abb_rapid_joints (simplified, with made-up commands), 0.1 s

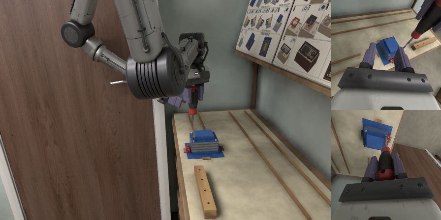R joints 10 -1 -64 94 8 -99 137, 259 94 231, 0 0 -100, -95 -30 0, 33. L joints -35 25 -14 97 -43 19 48, 243 215 186, 75 -55 -36, -59 -81 0, 45. Torso joints 692. Base. Camera 70 -701 489, 11 93 -34, 99 -14 -5
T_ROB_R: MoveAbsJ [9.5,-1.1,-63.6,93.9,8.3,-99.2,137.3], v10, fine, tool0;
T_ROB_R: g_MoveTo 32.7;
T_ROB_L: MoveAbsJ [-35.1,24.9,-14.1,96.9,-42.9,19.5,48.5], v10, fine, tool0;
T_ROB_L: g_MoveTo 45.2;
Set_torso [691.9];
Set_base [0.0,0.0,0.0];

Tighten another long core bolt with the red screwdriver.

T_ROB_R: MoveAbsJ [10.2,-0.9,-64.6,94.1,9.1,-99.3,134.8], v40, fine, tool0;
T_ROB_R: g_MoveTo 0.0;
T_ROB_L: MoveAbsJ [-35.1,25.0,-14.1,96.9,-42.9,19.4,48.5], v10, fine, tool0;
Set_base [0.0,0.1,0.0];
